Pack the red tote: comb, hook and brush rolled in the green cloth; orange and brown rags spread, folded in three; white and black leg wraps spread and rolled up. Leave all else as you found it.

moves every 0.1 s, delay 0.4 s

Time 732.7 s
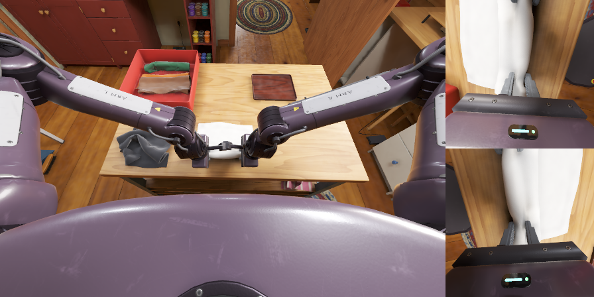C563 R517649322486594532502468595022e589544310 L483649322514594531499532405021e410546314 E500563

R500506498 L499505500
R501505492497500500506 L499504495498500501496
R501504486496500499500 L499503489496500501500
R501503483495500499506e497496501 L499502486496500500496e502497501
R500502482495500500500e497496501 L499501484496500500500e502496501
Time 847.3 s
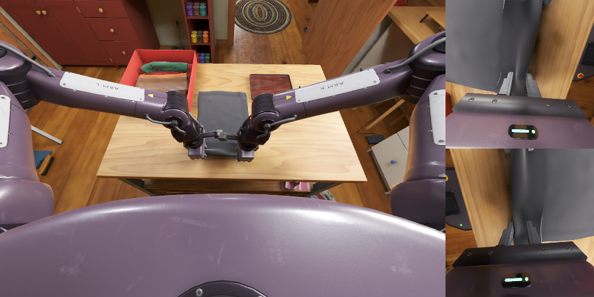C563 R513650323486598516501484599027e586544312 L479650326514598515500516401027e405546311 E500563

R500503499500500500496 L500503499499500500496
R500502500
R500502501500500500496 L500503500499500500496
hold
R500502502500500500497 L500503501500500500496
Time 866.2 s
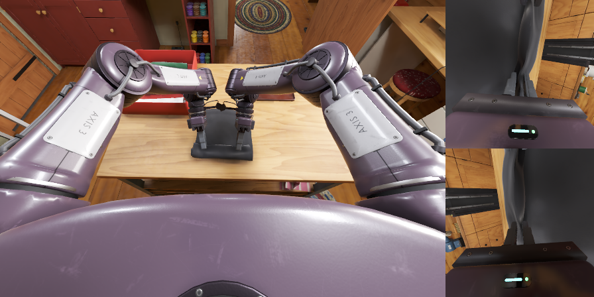C563 R513647327485569429500572570014e546553319 L479647329514569429499429430015e448554319 E500563

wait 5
R500501506501500500500 L500502506501500501500
R500500509503500500503 L500501509502500501503
R500500510503501500500 L500500510503499500500
R500500510503501500500 L500500510504499500500
R500500510504500499500 L500499510504500500500
R500499510504500499508 L500499510504500500505
R501495510507500500500 L499495509506500500500
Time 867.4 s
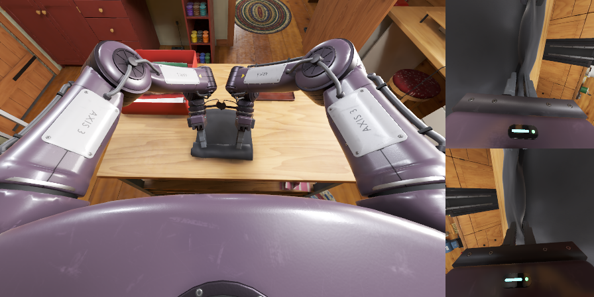C563 R513646329485571432500569572014e547552319 L479646331514572432500431428017e447553319 E500563

R500491510510500500505 L500491510510500500505
R500488511512500500500 L501488510512500500500e458477497
R500488510512500500503 L500488509513500500503e460477494
R500491504513500500500 L500491503513500500500
R500495498514500500503e540483491 L500494497513500500503
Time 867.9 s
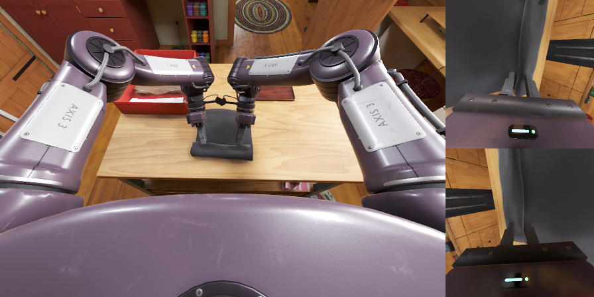C563 R513643333486580441501560580027e555548319 L479643334514580441500441420028e438548320 E500563

R500495495514500500500 L500495494514500500500
R499495494514500500503 L500495494514500500503
R500495494513500500500 L500496494513500500500
R500495495513500501503 L500495494514500500503
R500495495514500501500 L500495494514500500500
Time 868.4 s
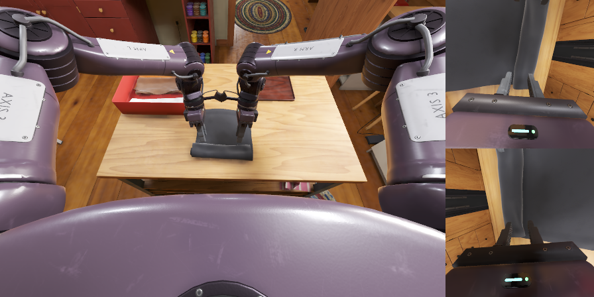C563 R513637333486592464501537593033e573540316 L479638334514592464500464407034e420540316 E500563

R500495494514500500500 L501495493513500500500
R500499493513500500500 L500499492513500501500
R500503492513500500500 L500503492513500500500
R500504492513500500500 L500505492513500500500
R500504492512500500500e506494495 L500505492512500500500e493494494
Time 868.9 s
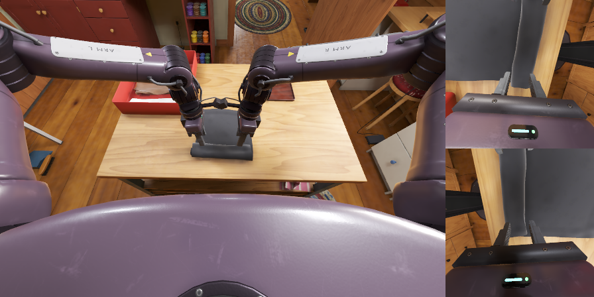C563 R513633329486598490501510599039e585536311 L479634330514598490500490401040e408536311 E500563

R500504492512500500500 L500504492512500500500e497494496
R501504491513500500503 L500503492513500500503
R500504491513500500500 L500504491513500500500
R500504492512500500500 L500504492512500500500
R500503496507500500500 L500503496507500500500
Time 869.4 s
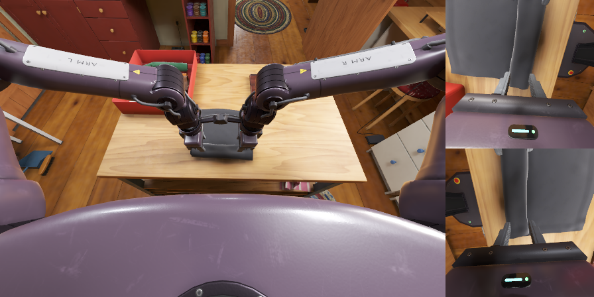C563 R513634324486598514501486599039e589535309 L479635325514598515500515401040e404535309 E500563

L500502499502500500503
L500502501500500501503
L500502502499500501503
hold
hold
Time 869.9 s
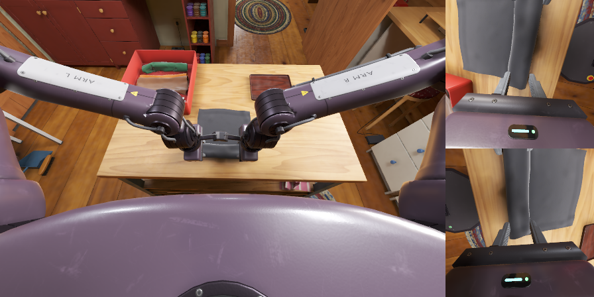C563 R513635321486594531501469595042e588535310 L479635322514594531500531405040e404536309 E500563

hold
R501510499 L501510501
R502518497499500500497 L503518501499500500497
R503521496 L503521501
R503520496499500500500 L503520502499500500500
R502516499499500500500 L502516502
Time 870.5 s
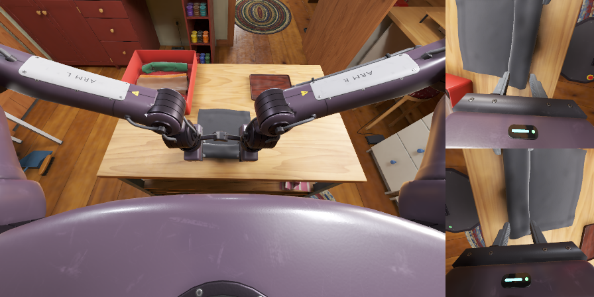C563 R513635321486594531501469595042e588536310 L479636322514594531500531405043e405537310 E500563

R501512502 L500512502
R500511503e496500502 L500511502
R500511503e496500502 L500510503
R500510503e499504501 L500510504
R500510503e500504500 L500510503
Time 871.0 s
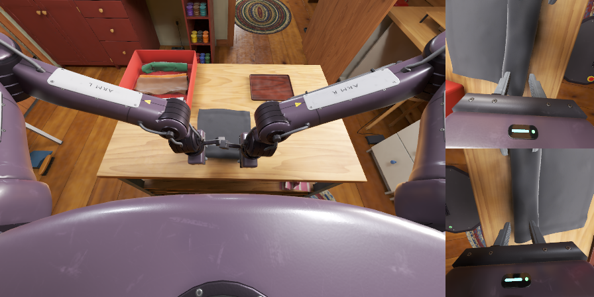C563 R514644319486595529501471596039e588542311 L480645322514595529500530404040e407542312 E500563

L500507502
R500503501500500500496 L499504502500500500496
R500503500 L499503501
L499504500
R500503500499500500496 L500504500499500500496
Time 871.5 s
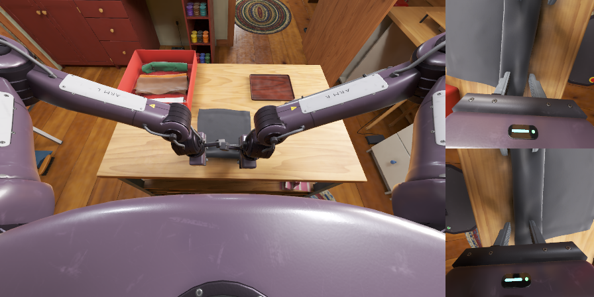C563 R514649320486595529501471596039e587544311 L480649323514595529500530404040e407545312 E500563

R500503499 L500504499
R500503499500500500496 L500503499500500500496
R500503499 L500504498
R500503499499500500496 L500504498499500500496e502497501
R501503499 L500504498
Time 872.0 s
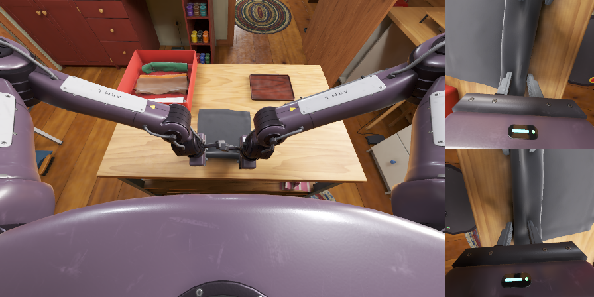C563 R514649319486595529501471596032e587544311 L480650323514595529500529404032e407545312 E500563

R501504499500500500496 L500504499499500500496
R500504499 L500504498
R500504498499500499496 L500505498499500500496
L500505498
R500504499499500500496 L500505498499500500496
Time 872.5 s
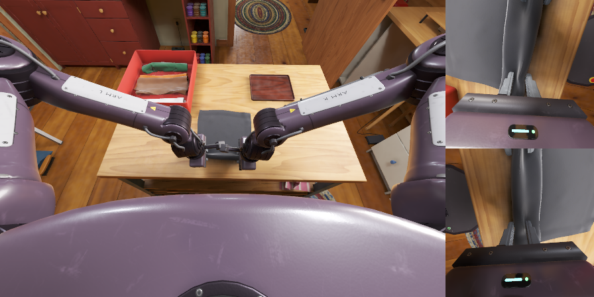C563 R514650319486595529501471596022e587545311 L480650322514595529500530405022e408545313 E500563

hold
R501505500499500500496 L500505499499500500496
hold
hold
R502502493497499500500 L501503491497501500500
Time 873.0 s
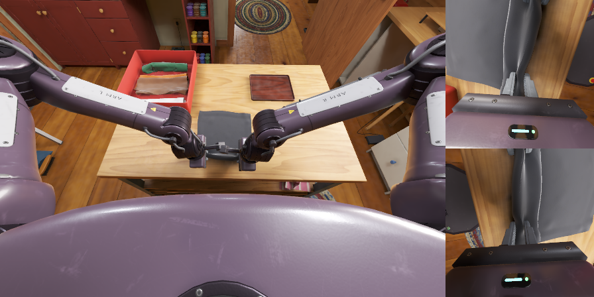C563 R514650318486594530501470595017e586545312 L480650321514594530500530405018e408545313 E500563

R504500485496499500496 L502501482495501500496
R504499482496500500500 L503500479495500500500
R504498483495500500500 L503499479495500500500
R503497487491500499496 L502497484491500500496
R501495492488500499500 L501495490488500500500e500490499
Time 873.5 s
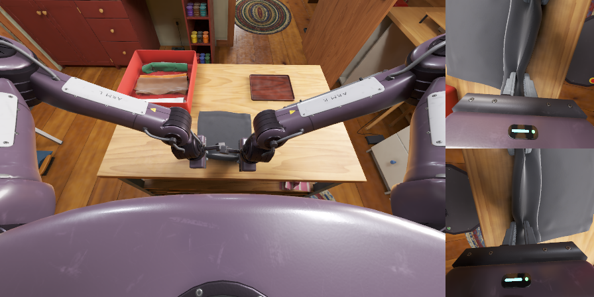C563 R515649316486595528500472596015e588545311 L481650319514595528500529404015e408545313 E500563

R500495498487500500500e503490497 L500495497487500500497e498490498
R500495502487500500500 L500495502487500500500
R500495504487500500497 L500494505487500500497
R500494505487500500506 L500494505487500500497
R500494505488500500500 L500494504488500500497
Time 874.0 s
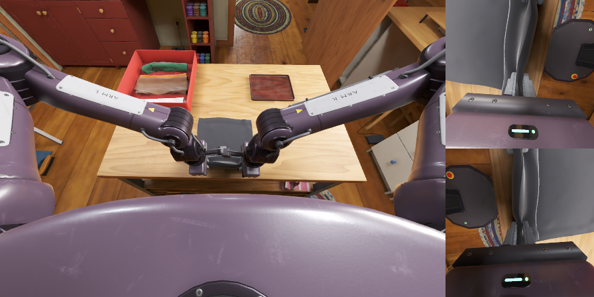C563 R516646308486598514500486599013e590542310 L481647310514598514500514401013e407543312 E500563

R500495505488500500500 L500495504488500500500
R500497506487500499500 L500497506487500500497
R500498508486500499500 L500498509486500500500
R500499510486500500500 L500499510486500500500
R500499510486500500500 L500499510486500500500
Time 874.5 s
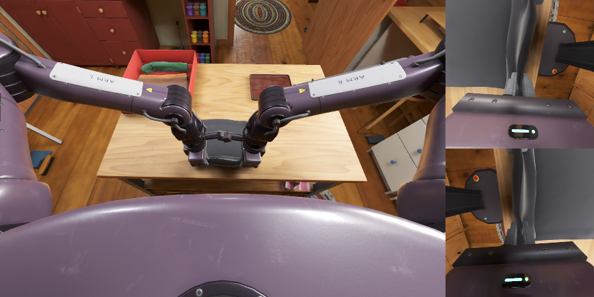C563 R516642310485598490500510599012e590540309 L481643311514599490500490400012e407541312 E500563

R500498509486500500500 L500498510486500500500
R500499510486500500500 L500499510486500500500
R500502512486500500500 L500502512485500500500
R500505514485499500500e476502509 L499505514485500501500e523502508
R500506516484499499500 L499506515484500501500e531503508
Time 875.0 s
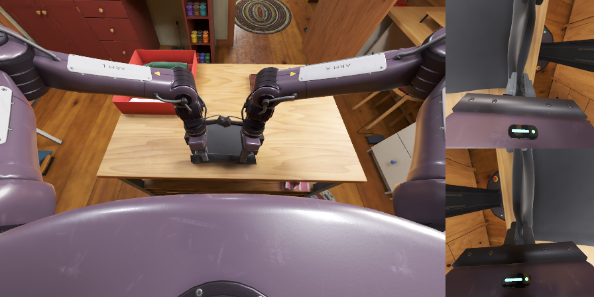C563 R516640314486593465501536593012e584542312 L481641316514593465500465406012e413543314 E500563

R500506516484500499500 L500506516484500500500
R500508514488501500500 L500509514488500500500
R500511512492500500500 L500511512492500500500
R500512510493500500500 L499512511493500500500
R500512510493500500500 L499512511494500500500
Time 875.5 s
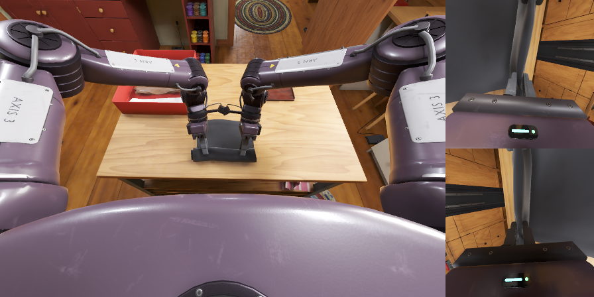C563 R516641320486579440500561580012e566545318 L481641322514579440500440420012e431546319 E500563

R500509508 L500509508496500500500
hold
hold
L500502503
hold
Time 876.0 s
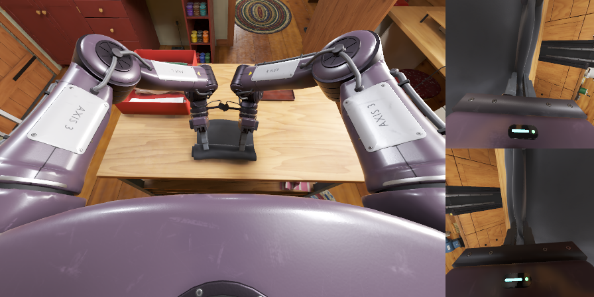C563 R516645325486569429500572570012e550551319 L481646327514570429500429430012e448552319 E500563

R500504506 L500504506
R500505508 L500506507
L500505506
hold
L500502503500499500508
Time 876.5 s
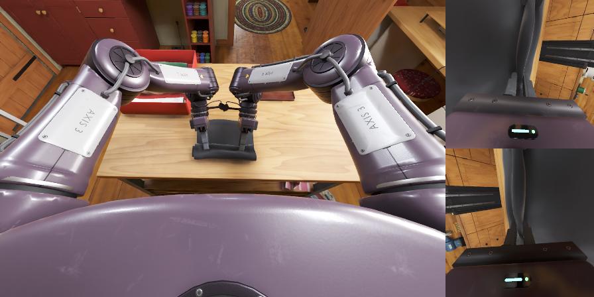C563 R516645326485569429500572570012e549551319 L481646327514569429500428430012e449553319 E500563

R500502503500500500510 L500502502500499500510
R500502503500500500509 L499502503500500500509
R500502502 L500502503
hold
hold
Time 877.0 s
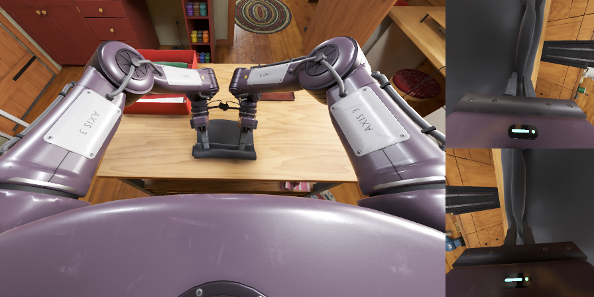C563 R516646327486569429500572570012e548552319 L481646328514569429500429430012e449553319 E500563

R500502503499500500497
R500502503499500500490
hold
R500503503500500500507
hold
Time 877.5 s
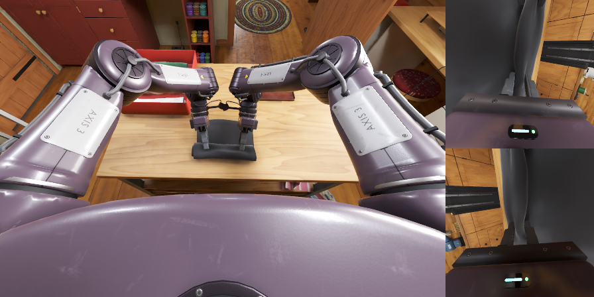C563 R516646326485569429500572570019e548552319 L481646328514569429500429430021e449553319 E500563

hold
hold
hold
hold
hold
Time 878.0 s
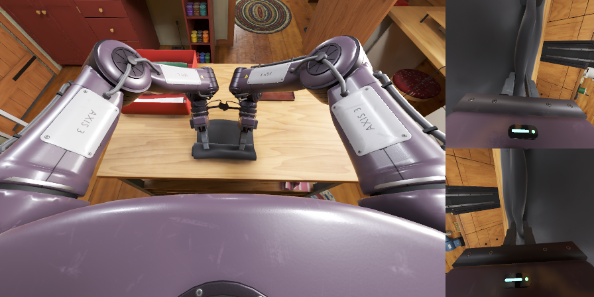C563 R516646326485569429500572570021e549552319 L481646328514569429500429430021e449553319 E500563

hold
hold
hold
hold
hold
hold
hold
hold
hold
hold
hold
L500503502
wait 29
R500502503 L500502504
R500501505501501499500 L500501506501500500500
R500500508503501499503 L500500509502500500500
R500500510503500500500 L500500510503500501500
R500500510503500500500 L500500510504500501503
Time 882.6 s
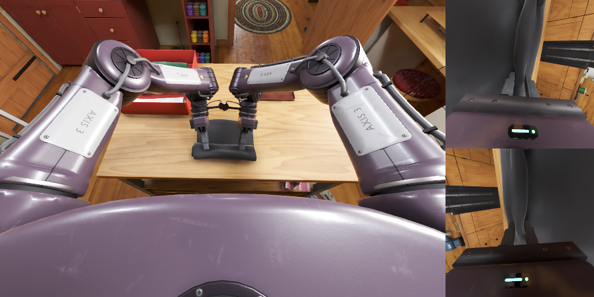C563 R516646326485569429500572570021e549552319 L481646328514569429500429430021e448553319 E500563

R500500509503500500500 L500500510504500500500
R500499509504500500505 L499499510504500500505
R500495510507500500500 L500495509506500500500
R500490511510500500500 L500491509510500500500
R500488511512500500500 L500488510512500500500
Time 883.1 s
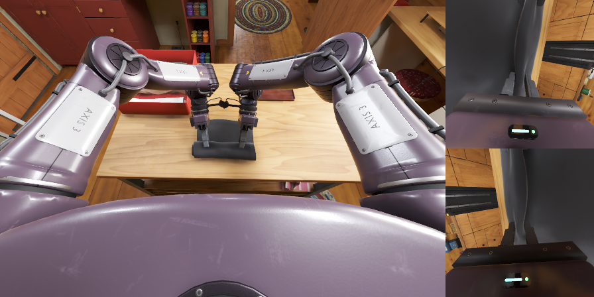C563 R516645330486573434501567574024e551550319 L481645332514574434500434425021e446551320 E500563

R500488510513500500505 L500488509512500500505
R500491504513500500500 L500491503513500500500
R500494497513500500503 L500494497514500500503
R499495495514500500500 L500495495514500500500
R500495494514500500503 L501495494514500500503
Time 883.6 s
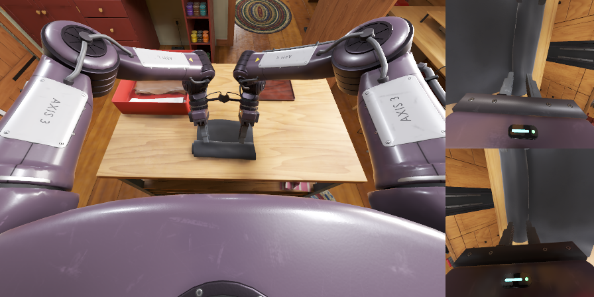C563 R516639334486584447501554584031e564542318 L481640335514584447500447415031e433544319 E500563

R500495494514500500500 L501495494514500500500
R500495495514500501503e526487487 L500495494513500500503
R500494495513500500500 L500494494513500500500
R500495494513500500500 L500495494514500500500
R499499493513500500500 L500499493514500500500
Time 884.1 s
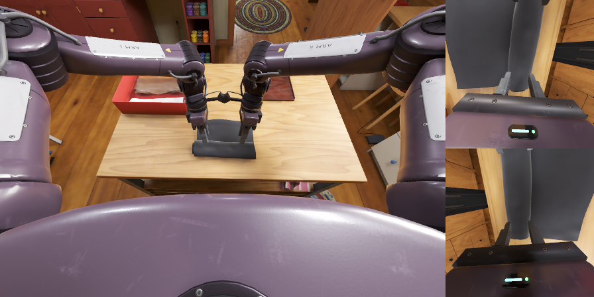C563 R516635332486595471501529596037e581537313 L482636332514595472500471404037e416539315 E500563

R500503492513500500500 L500503492513500500500e488492492
R500504492513500500500 L500505492512500500500
R500504492513500500500 L500504492512500500500
R500504492512500500500 L500504492512500500500
R500504492512500500503 L500504492513500500503
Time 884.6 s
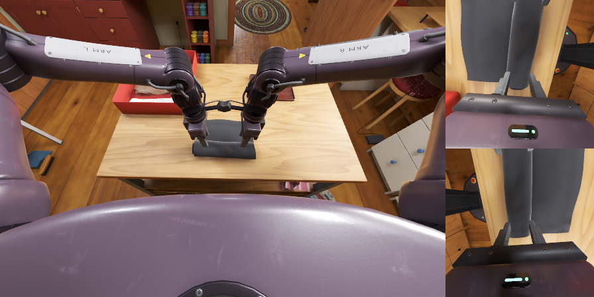C563 R516632328486599497501503600040e589534309 L482633328514599498500498400040e407535311 E500563

R500504492513500500500 L500504491513500500500
R500503492512500500500e497495501 L500503492512500500500
R500503495507500500500 L500503496507500500500
R500502500
hold
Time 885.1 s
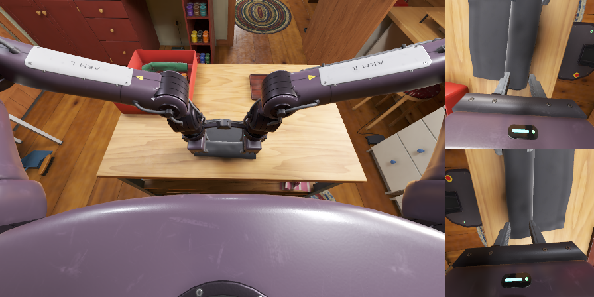C563 R516634322486597522501478598040e591534307 L482634323514596522500523403040e406535310 E500563

hold
L500501501
hold
hold
hold
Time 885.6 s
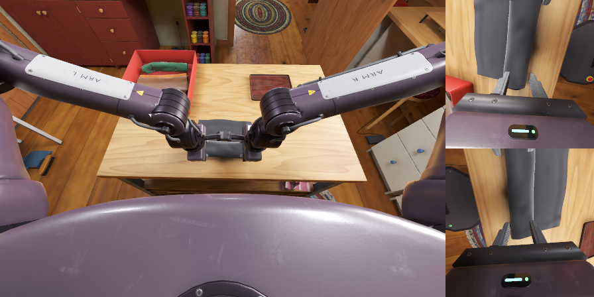C563 R516634321486594530501469595043e590534308 L481635321514594531500531405043e406536311 E500563

hold
R501511500 L500511503
R501520499 L501520505
R501522500 L501523505
R501521501 L501521505e508507505
R501517501 L501517504
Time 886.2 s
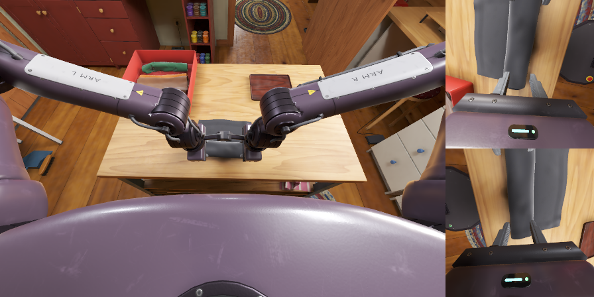C563 R516634321486594530501469595043e590535308 L482635321514594531500531405043e406537311 E500563

R500512502 L500512503500500500500
R500511503 L499511503
R500511503 L500510503
R500511503 L500510503
R500510503 L500510503
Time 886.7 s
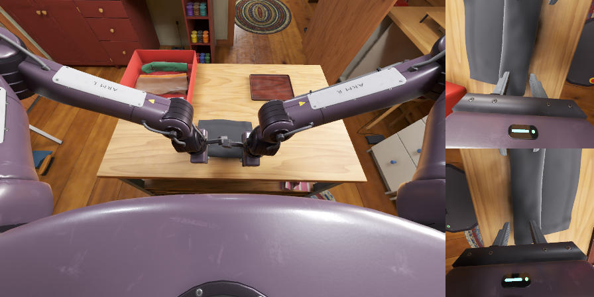C563 R516644320486594530501470595043e589541310 L482645323514594531500531405043e409542313 E500563

L500507503
R500503501500500500496 L500504502500500500496
R500503501 L500504501
R500504500 L500504500
L500504499
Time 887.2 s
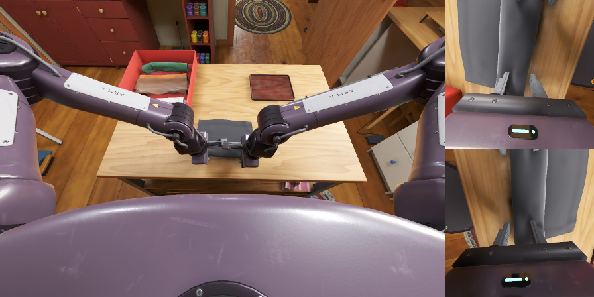C563 R516649321486594530501470595043e589544310 L482649324514594531500531405043e409545313 E500563

R500503499 L500505499
R500503498499499500496 L500505499499500500496
R500503498 L500505498
R500504499500500500496 L499505498499500500496
R500504498 L499505497
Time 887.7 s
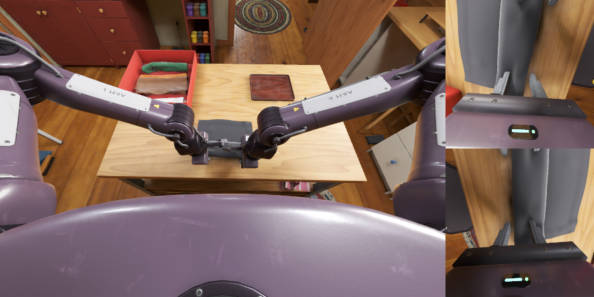C563 R516649321486594531501469595039e589544310 L482649324514594531500532405039e409545313 E500563

R500504498499500500496 L499505497499500500496
R500504498e497498502
R501504498499500500496e497497502 L500506497499500500496
R501505498
R500505499499500500496 L499506497498500500496
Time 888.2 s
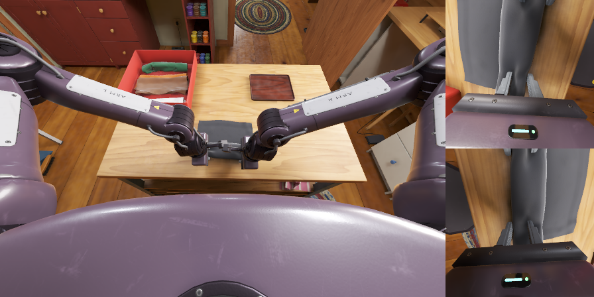C563 R516649320486594531501468595028e589545310 L482650323514594531500532405029e409545313 E500563

hold
R500504500498500500496 L499506498498500501496
hold
R501504500499500500496 L499506499498500500496
hold
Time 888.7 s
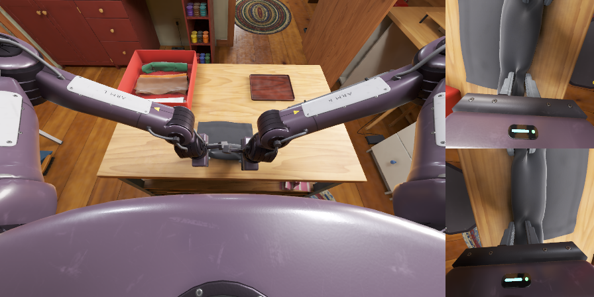C563 R516650319486594532501468595022e588544311 L482650323514594532500532405024e409545314 E500563

R501505501499500499496 L499506499498500500496
hold
R500504501499500500496 L499506500499500500496
hold
hold
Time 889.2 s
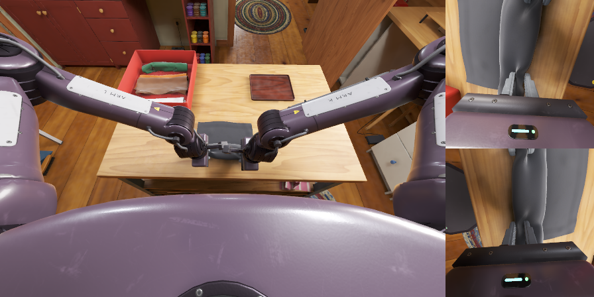C563 R516649319486594531500468595016e588544311 L482650323514594532500532405018e410545314 E500563

R501504496497501500500 L500505494497500500500
R502502489496501500496 L500504487496500500496
R502501486496500500500 L500503483495500501500
R502501485496500499497 L500502482495500501496
R502500486496500500500 L501502483496500500500e506497503
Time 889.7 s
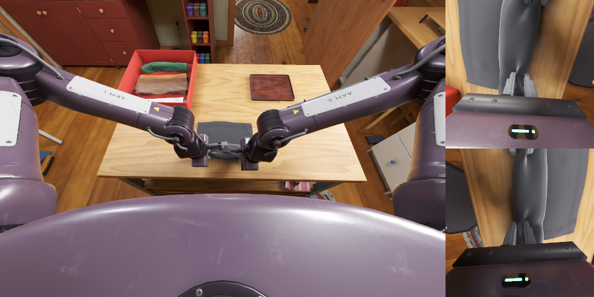C563 R516649319486594531500469595014e588544311 L482649322514594532500532405017e409545314 E500563

R502500486495500500497 L501501484495500500500
R501498489492500500500 L500498487491500500500
R500495492488500500500 L500496491487500500496
R500494497486500500497 L499495497486500500500
R500495502487500499500e503490498 L499495502487500500500
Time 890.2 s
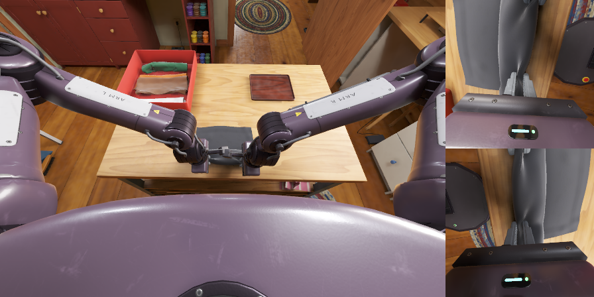C563 R517648311486596525501475597010e590543310 L483648314514596526500526404014e411544314 E500563

R500495505487500499500e501490499 L500494504488500500500
R500494505487500500500e502492498 L500493505488500500497
R500493505488500500500 L500493505488500500500
R500493505488500500500 L500494505487500500497
R500496506487500500500 L500496507487500500500
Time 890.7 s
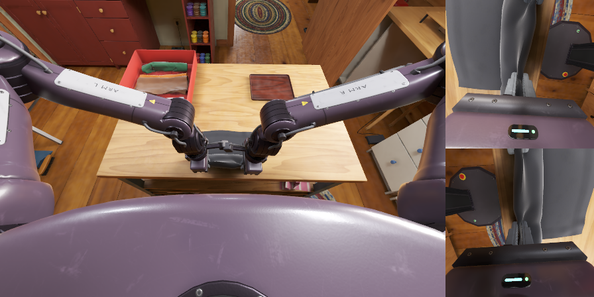C563 R517645308486599504501496600008e591540309 L483645311514599504500504400012e408542312 E500563

R500499509486500500500 L500498509487500500500
R500499510486500500500 L500499510486500500500
R500498510486500499497 L499499511486500500500
R500498510486499500500 L500499510486500500500
R500499511486500500500 L499499510486500501500
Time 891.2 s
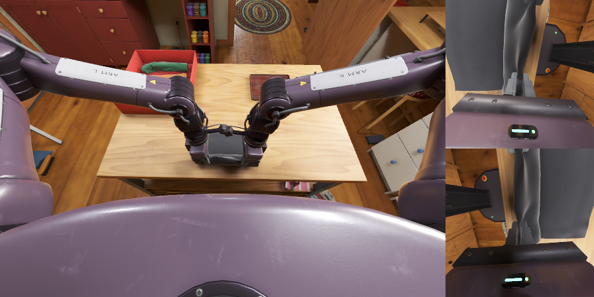C563 R517641311485597480501520598008e589540310 L483641313514597481500480402012e409542313 E500563

R500502513486500499500 L500502512485500501500
R500505514485500499500 L500505515485500500500e523501508
R500507516484500500500 L499506516484500500497
R500507516484500500500 L500506516485500500500
R500509514488500500500 L500509515488500500500
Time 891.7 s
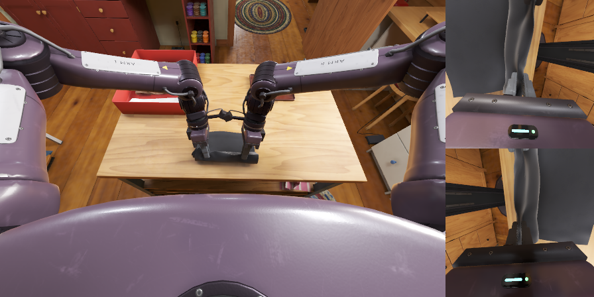C563 R517639316486588455501545589006e580542314 L483640318514589456500455411012e419544317 E500563

R500511512491500500506 L500512513491500500500
R500512511493500500500 L500514511493500500500
R500512511494500499500 L499513512494500500500
R500509508496500499500 L499509509
hold
